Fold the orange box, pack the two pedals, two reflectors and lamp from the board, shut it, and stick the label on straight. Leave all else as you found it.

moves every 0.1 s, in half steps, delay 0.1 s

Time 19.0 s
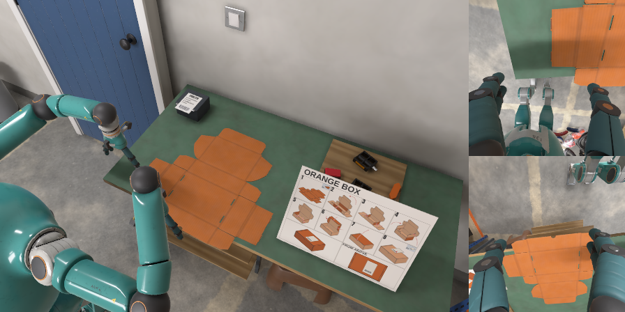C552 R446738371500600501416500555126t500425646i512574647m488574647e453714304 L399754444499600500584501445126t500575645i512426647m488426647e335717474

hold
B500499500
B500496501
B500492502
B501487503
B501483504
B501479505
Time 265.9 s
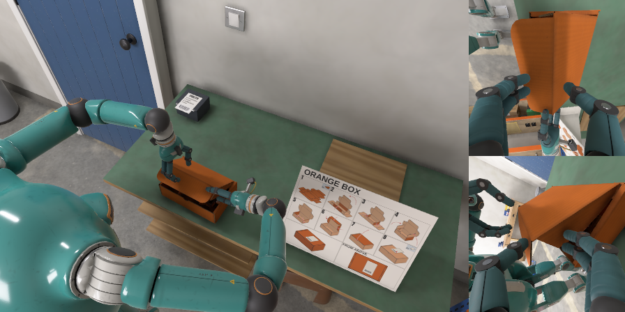C552 R488752406423539550553583516053t500462646i512534646m488532646e516707308 L459739418520598496553493585053t500535645i512466647m488465647e380699448

hold
hold
L500500500
Rt500503499m500501500
L500506502498500502500
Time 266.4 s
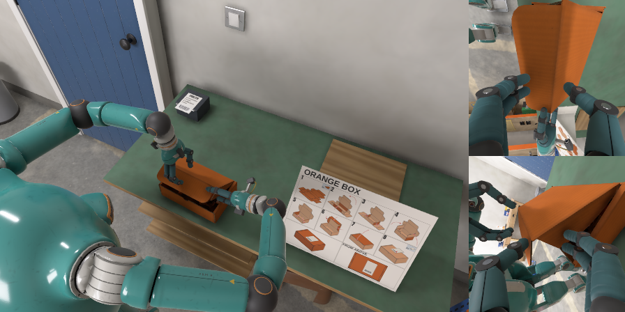C552 R488752407423539550553583516053t500463646i512534646m488532646e516707308 L459739418521598496552493585053t500535645i512466647m488465647e380699448

L499518504496500503500
Rt500504499m500499500 L499528506495500503500
Rt500507499i500497500m500498500 L501530506495500503500
R517480492496500501500t500508499i500496500m500497499 L501522504495500503500
R546446476487502505500
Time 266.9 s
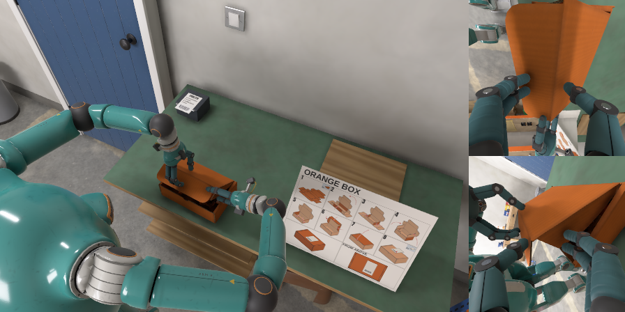C552 R490751406423540550553583515049t500466645i512533646m488531646e516706308 L459745419518598491552498585053t500535645i512466647m488465647e380702447

R565434481474506491500t500502500i500498500m500501500
R566456503458510464500t500496501i500503501m500505501 L500502500
R559478527450510443500t500495501
R553490540448510435500i500503500e505430576
R549500549448510433500m500501500
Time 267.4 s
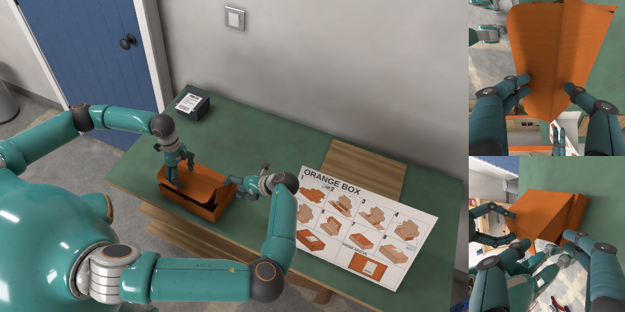C552 R506742408447578534578560482052t500465646i512534647m488534647e518688316 L459745419517598491552499586053t500535645i512466647m488465647e380702447

R543508561450510433500
R522516579461508447500
R489530596479504469500
R464544605 Li500500499
R456550607497500496500
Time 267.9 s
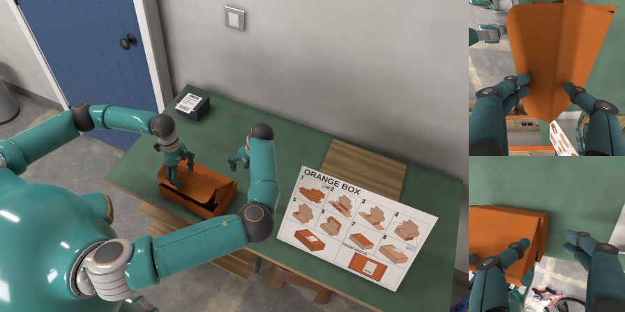C552 R509748429482598511591521465053t500464646i512535646m488534647e512686349 L459745419517598491552499586053t500535645i512465647m488465647e380702447

R450560596496500501500
R438576576491498506500
R435588552487498509500
R437586533486498509500 Li500500501
R445578521486498509500
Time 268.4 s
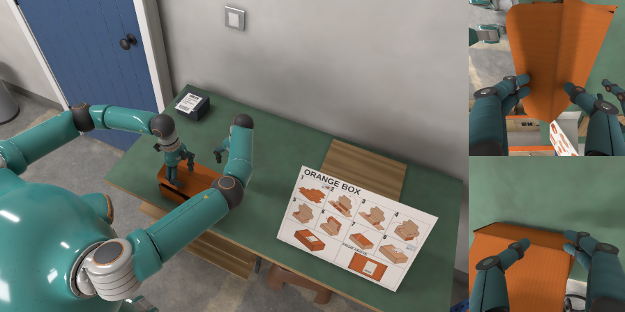C552 R495767447477597501591522464053t500464646i512535646m488534647e493698374 L459745419517598491552499586053t500535645i512465646m488465647e380702447

R463554510
R483528495
R496514489500500500500
R495512487 L500502500504500499500i500501500
R494506493 L500506500516500491500
